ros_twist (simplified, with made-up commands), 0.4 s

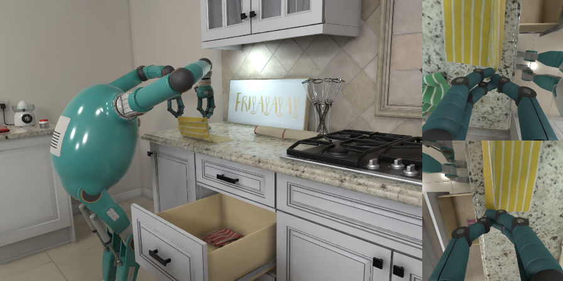R 392 -331 1055, 9 13 -99, 100 2 9, 0, tips 0 -2 144, 12 -5 144, -12 5 147. L 390 -67 1036, 9 -15 -99, -100 -1 -9, 0, tips 0 6 145, 12 -5 147, -12 3 143. Base. Camera -569 -1666 1242, 58 79 -19, 80 -60 -3

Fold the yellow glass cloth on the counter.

right_twist: {linear: {x: 0.027, y: -0.001, z: -0.004}, angular: {x: -0.01, y: 0.07, z: -0.07}}
right_gripper: {position: 0.000}
right_thumb: {thumb_x: 0.000, thumb_y: 0.000, thumb_z: 0.000}
right_index: {index_x: 0.000, index_y: 0.000, index_z: 0.000}
right_middle: {middle_x: 0.000, middle_y: 0.000, middle_z: 0.000}
left_twist: {linear: {x: 0.048, y: -0.002, z: 0.000}, angular: {x: 0.01, y: 0.06, z: -0.04}}
left_gripper: {position: 0.000}
left_thumb: {thumb_x: 0.000, thumb_y: 0.000, thumb_z: 0.000}
left_index: {index_x: 0.000, index_y: 0.000, index_z: 0.000}
left_middle: {middle_x: 0.000, middle_y: 0.000, middle_z: 0.000}
cmd_vel: {linear: {x: 0.000, y: 0.000}, angular: {z: 0.000}}
